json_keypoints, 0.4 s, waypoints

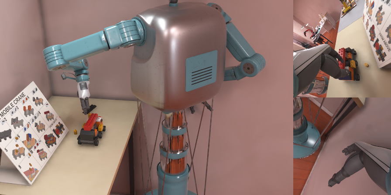R 93 -275 -12, -28 -30 -91, 87 33 -38, 96, tips 15 -12 123, 21 106 124, 4 106 125. L 258 353 124, 0 0 -100, 96 -28 0, 16, tips 15 -25 124, 15 -68 125, 6 -44 74. Base. Camera -1194 1030 982, 72 -52 -45, -59 -81 -1
{"right": {"points": [126.4, -238.3, 97.8, 42.6, -293.8, 10.3, 143.1, -255.7, -33.3], "thumb": [15.0, -12.0, 123.1], "index": [21.2, 105.7, 124.2], "middle": [4.0, 106.2, 125.3]}, "left": {"points": [258.4, 353.0, 244.0, 275.4, 347.6, 124.0, 241.1, 357.7, 124.0], "thumb": [14.7, -25.1, 124.2], "index": [15.2, -67.9, 125.5], "middle": [6.2, -43.9, 74.4]}, "base": [0.0, 0.0, 0.000]}

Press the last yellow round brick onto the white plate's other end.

{"right": {"points": [126.5, -238.2, 98.0, 42.7, -293.7, 10.5, 143.2, -255.6, -33.1], "thumb": [15.0, -11.9, 123.1], "index": [21.2, 105.6, 124.3]}, "left": {"points": [271.3, 378.6, 226.4, 288.0, 384.6, 106.4, 254.3, 371.7, 106.4], "thumb": [14.8, -24.8, 124.2], "index": [15.0, -68.2, 125.5], "middle": [6.1, -44.0, 74.0]}, "base": [-0.1, 0.0, 0.000]}
